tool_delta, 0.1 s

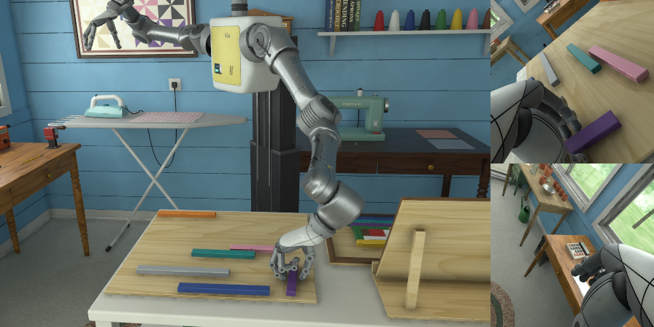R -570 57 1716, 0 100 0, -84 0 -54, 104, tips 9 -10 133, 25 112 135, 7 113 135, -11 113 131. L 109 579 877, 0 100 0, 99 0 -17, 29, tips 15 -28 134, 26 -73 135, 6 -73 135, -11 -43 71. Base. Camera 604, -1 31 95, 100 2 0

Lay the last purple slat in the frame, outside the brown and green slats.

R500500500500500500500 L500500500500500500498t500499500i500502500m500502500r500500500 B500500500
